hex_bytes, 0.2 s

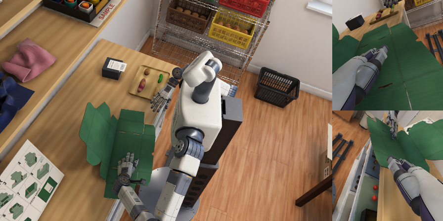R 209 1480 1163, -12 97 -19, -53 -23 -82, 29, tips 55 104 74, 27 144 97, 4 153 102, -18 145 97, -40 123 85. L 43 1517 713, 22 95 23, 9 22 -97, 30, tips 56 -104 74, 27 -144 97, 4 -153 102, -24 -123 115, -42 -107 99. Base. Camera 2366, 12 79 60, 99 -15 0

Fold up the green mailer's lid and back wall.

A468679337D280081FB2C80080080080080080080080080080080080080080080070C90E79683B6A78C6B0B8008008008008008008008008008197957BD813781793800800800
